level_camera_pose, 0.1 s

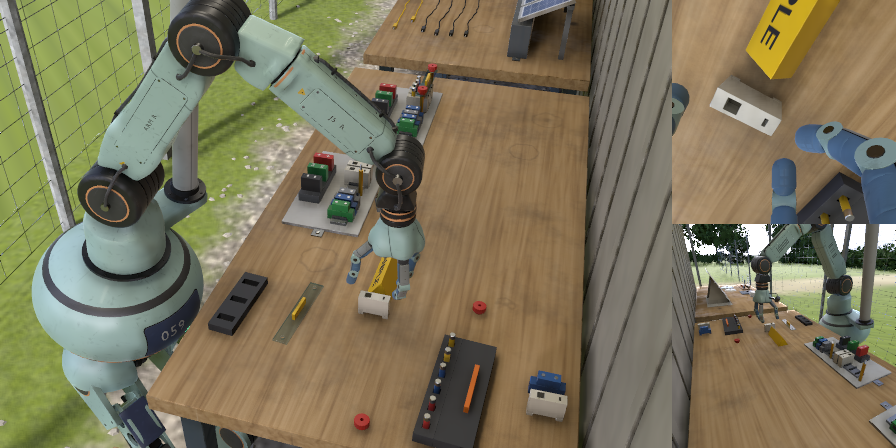R 103 860 959, 1 100 0, 96 -1 -28, 59, tips 0 -77 146, 15 9 146, -15 9 146. Base. Camera 935, 0 60 80, 100 0 0
R526715490501600500596499472059t500500500i500500500m500500500 B500500500

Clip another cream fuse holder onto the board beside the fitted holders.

R526717489501600500596499472059
